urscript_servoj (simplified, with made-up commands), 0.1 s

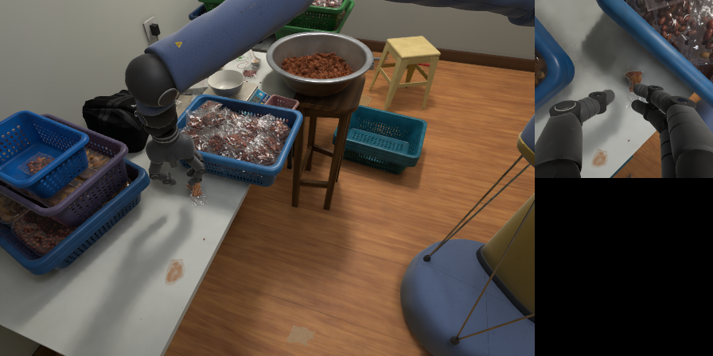R joints 102 24 -127 53 -75 17 -60, 1009 -410 94, 2 -18 -98, -100 2 -2, 28, tips 0 -27 177, 15 24 178, -15 24 178. Torso joints 588. Camera 938 213 726, -18 -64 -74, -95 30 -3
servoj([1.7725, 0.4183, -2.2092, 0.9263, -1.3020, 0.3014, -1.0478])
rq_move(207)
set_thumb([0.000, -0.027, 0.177])
set_index([0.015, 0.024, 0.178])
set_middle([-0.015, 0.024, 0.178])
set_torso([0.588])

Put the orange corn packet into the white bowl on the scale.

servoj([1.7525, 0.4233, -2.1849, 0.9024, -1.3185, 0.3107, -0.9691])
rq_move(152)
set_thumb([0.000, -0.043, 0.177])
set_index([0.015, 0.041, 0.178])
set_middle([-0.015, 0.041, 0.178])
